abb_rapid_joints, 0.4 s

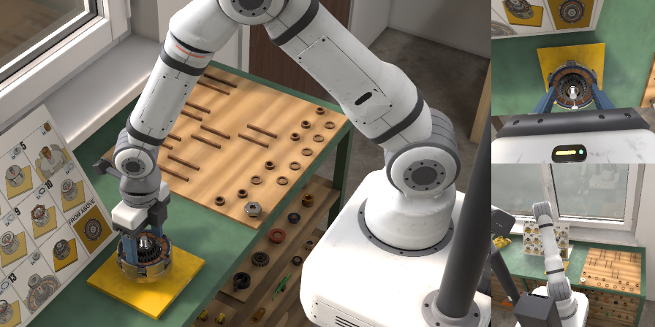R joints -27 38 118 0 24 27, 470 211 86, 0 0 -100, 0 -100 0, 68. Torso joints 533. Base. Camera -191 1011 1192, 37 -65 -66, -86 -51 2
MoveAbsJ [-27.2,38.3,118.1,-0.1,23.5,27.0], vmax, fine, tool0;
g_MoveTo 67.9;
Set_torso [532.6];
Set_base [0.0,0.0,0.0];

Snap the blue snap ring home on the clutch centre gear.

MoveAbsJ [-27.1,35.8,118.3,-0.1,25.8,26.9], vmax, fine, tool0;
